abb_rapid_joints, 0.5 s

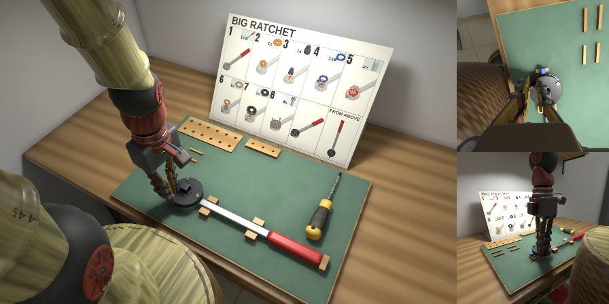R joints -20 -9 41 130 1 18 -62, 298 98 67, -1 0 -100, 99 -15 -1, 13. Torso joints 258. Camera 18 -244 654, 56 35 -75, 47 -88 -6
MoveAbsJ [-19.8,-8.9,41.3,130.1,0.5,17.8,-61.9], vmax, fine, tool0;
g_MoveTo 13.5;
Set_torso [258.4];

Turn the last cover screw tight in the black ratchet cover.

MoveAbsJ [-20.1,-9.5,41.3,130.9,-0.1,17.6,-102.8], vmax, fine, tool0;
